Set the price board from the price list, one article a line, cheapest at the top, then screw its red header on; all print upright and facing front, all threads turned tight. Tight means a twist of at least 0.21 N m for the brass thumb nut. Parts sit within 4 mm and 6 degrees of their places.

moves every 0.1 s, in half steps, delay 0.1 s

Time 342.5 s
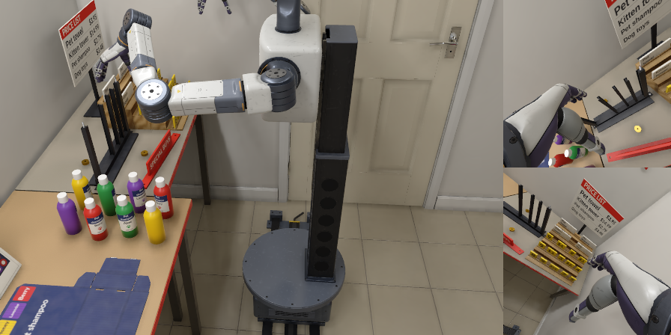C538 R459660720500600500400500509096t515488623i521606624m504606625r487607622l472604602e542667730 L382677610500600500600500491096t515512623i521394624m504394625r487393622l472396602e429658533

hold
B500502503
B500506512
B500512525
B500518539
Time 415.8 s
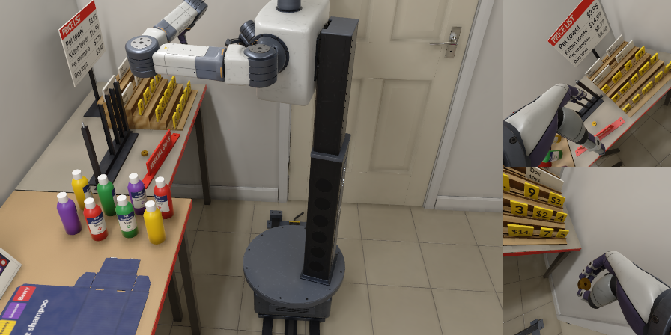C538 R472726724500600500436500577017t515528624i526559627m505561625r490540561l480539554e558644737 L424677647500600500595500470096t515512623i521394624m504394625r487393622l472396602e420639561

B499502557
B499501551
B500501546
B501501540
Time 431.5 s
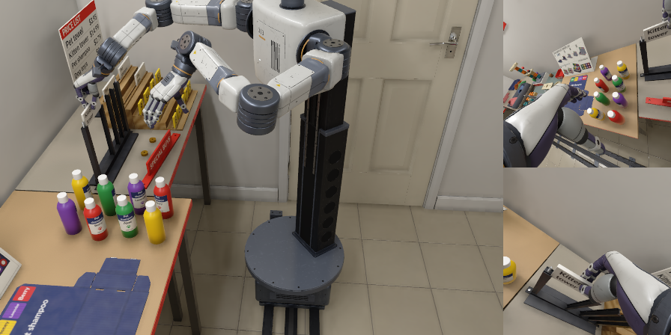C538 R356697596495600497401495511002t515537624i524554627m506554625r490540561l479538555e413642673 L433677544500600500586500552096t515512623i521394624m504394625r487393622l472396602e500640487

R500566500
R500578500
R500560502
R500526502
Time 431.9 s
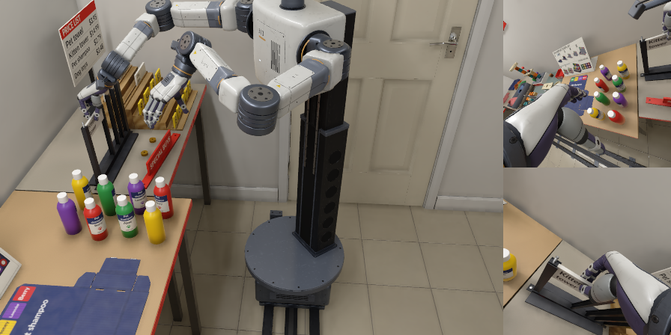C538 R357709596495600497401495511002t515537624i524554627m506554625r490540561l479538555e413646673 L433677544500600500586500552096t515512623i521394624m504394625r487393622l472396602e500640487

hold
hold
hold
Rt501512496i499494498m500495498
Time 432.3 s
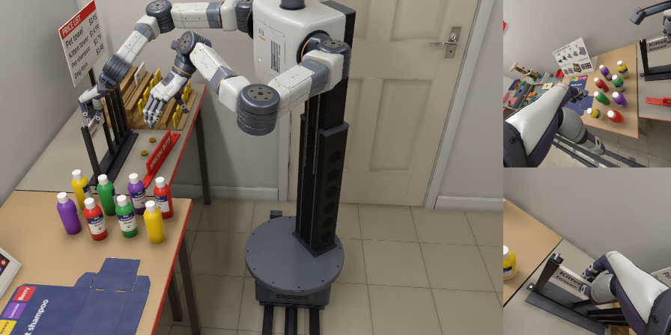C538 R357711596495600497401495511003t515537624i524554627m506554625r490540561l479538555e413648672 L433677544500600500586500552096t515512623i521394624m504394625r487393622l472396602e500640487

Rt500499500i500499500m500499500
Rt500498500i500502500m500502500
Rt500496500i500504500m500504500
Rt500491499i499513498m500510499r500500501l500500501
Rt500485499i500521499m500516499r500500502l500500503
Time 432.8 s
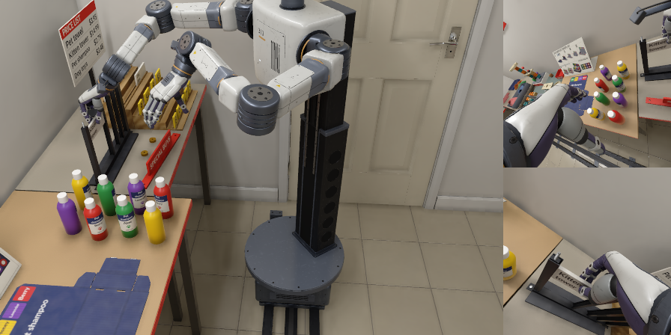C538 R357711596495600497401495511010t515533625i524557627m506558626r490540561l479538555e413647672 L433677544500600500586500552096t515512623i521394624m504394625r487393622l472396602e500640487

Rt500490500i499514499m500512500
Ri500505499r500500502l500501503
Ri500499500r500500502l500500501
Rr500500502l500500501
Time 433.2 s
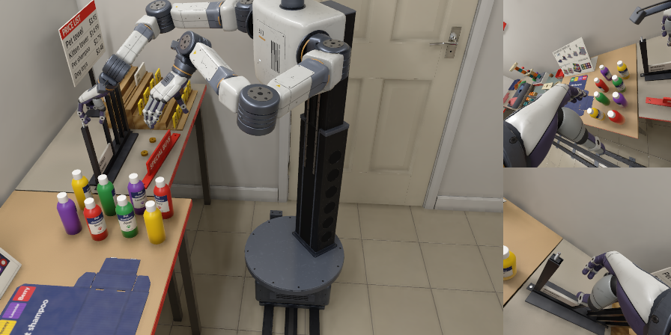C538 R357711596495600497401495511036t515521624i524573625m506571625r490540564l479539558e413647672 L433677544500600500586500552096t515512623i521394624m504394625r487393622l472396602e500640487

R500484500l500500501
R501452504
R512434524
R529438559
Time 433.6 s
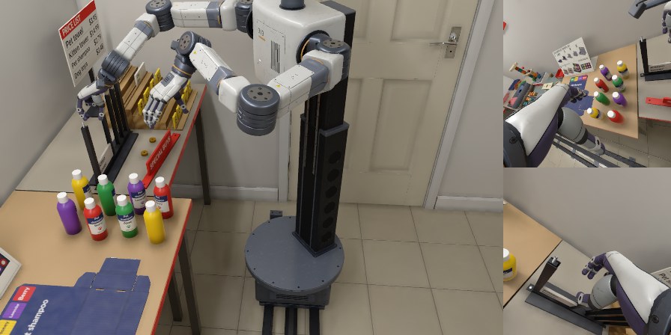C538 R357705597495600497401495511036t515521624i524572626m506571625r490540566l479539559e413646673 L433677544500600500586500552096t515512623i521394624m504394625r487393622l472396602e500640487

R547462589501500498500e533476591
R553482604
R556496610
R556502610501498498500
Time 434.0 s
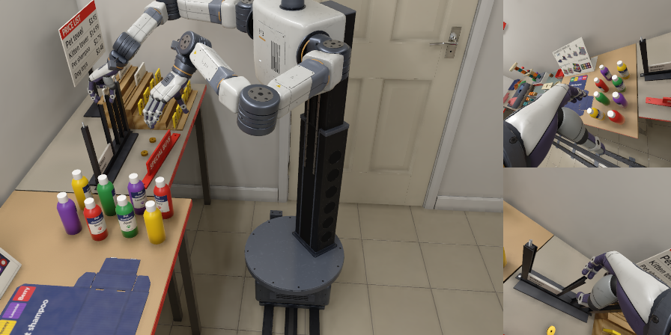C538 R366698614495600497401495511036t515521624i524572626m506571625r490540566l478539559e419642689 L433677544500600500586500552096t515512623i521394624m504394625r487393622l472396602e500640487

R556508608
R553520606
R553534604501500498500
R552548602
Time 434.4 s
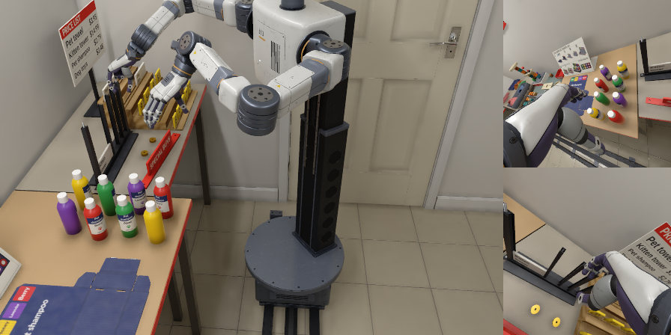C538 R377701636496600498401496510036t515521624i524572626m506571625r490540566l478539559e433642709 L433677544500600500586500552096t515512623i521394624m504394625r487393622l472396602e500640487

R551554598501500498500
R551556598501500498500
R550554599
R550554599501500498500
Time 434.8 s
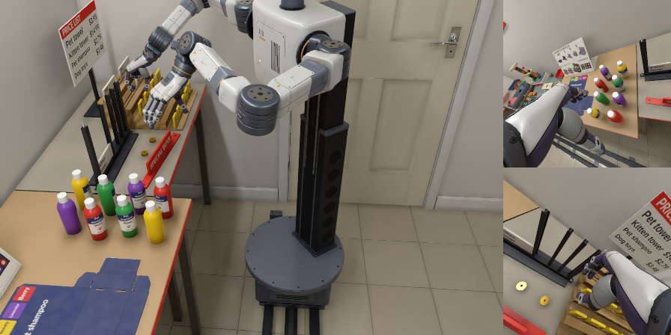C538 R387711655497600498401497510036t515521624i524572626m506571625r490540566l478539559e451642723 L433677544500600500586500552096t515512623i521394624m504394625r487393622l472396602e500640487

R551556598
R551556596e585482534
R551556598500500498500e583484527
R550554599e577486520
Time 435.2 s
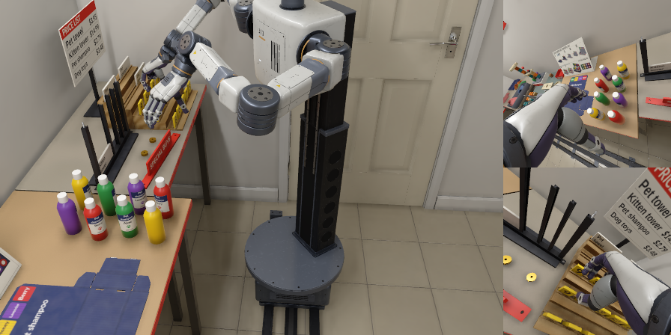C538 R397722675498600499400498510036t515521624i524572626m506571625r490540566l478539559e468638731 L433677544500600500586500552096t515512623i521394624m504394625r487393622l472396602e500640487

R550554599501498498500
R551554598
R551556598
R551556598
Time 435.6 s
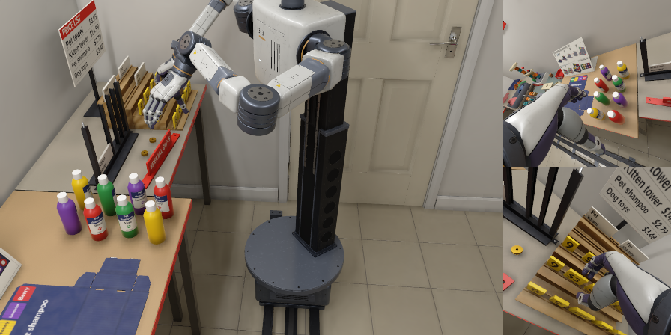C538 R407733695499600499400499509036t515521624i524572626m506571625r490540566l478539559e482635734 L433677544500600500586500552096t515512623i521394624m504394625r487393622l472396602e500640487

R542556584501500498500
R529560557
R514550530
R504528509
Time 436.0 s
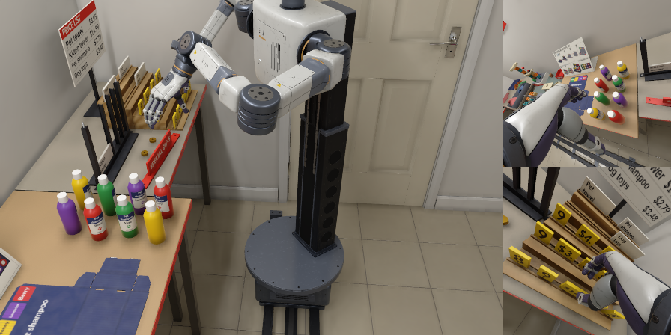C538 R415745709500600500400500509036t515521624i524572626m506571625r490540566l478539559e489636735 L433677544500600500586500552096t515512623i521394624m504394625r487393622l472396602e500640487

hold
hold
hold
hold
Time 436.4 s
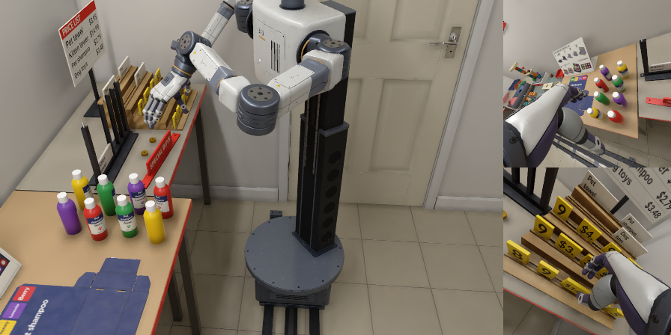C538 R415747710500600500400500509036t515521624i524572626m506571625r490540566l478539559e490639735 L433677544500600500586500552096t515512623i521394624m504394625r487393622l472396602e500640487

R500512500500502502500t500505500i500494500m500495500
R500522500
R500532500t500505500i500494500m500495500
R500534500t500505500i500494500m500495500
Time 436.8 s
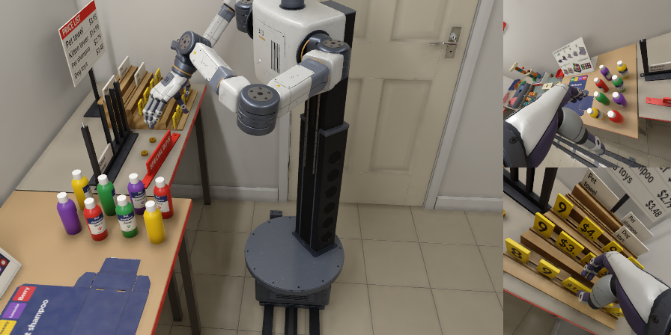C538 R415750710499600500400499510027t515525624i524567626m506567625r490540566l479539559e490641735 L433677544500600500586500552096t515512623i521394624m504394625r487393622l472396602e500640487

R500528500t500505500i500494500m500495500
R500520500t500505500i500494500m500495500
R500510500t500504500i500494500m500495500
Rt500505500i500494500m500495500
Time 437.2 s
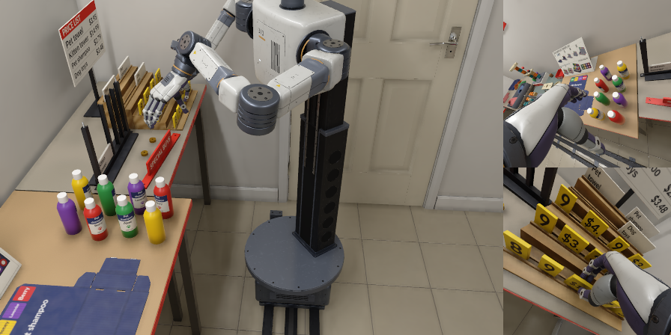C538 R415755710499600500400500510014t515531624i524560626m506561625r490540566l479539559e489646735 L433677544500600500586500552096t515512623i521394624m504394625r487393622l472396602e500640487

Rt500505500i500493500m500495500
Rt500505500i500493500m500495500
Rt500501500i499498499m500495500
Rt500502500i499497499
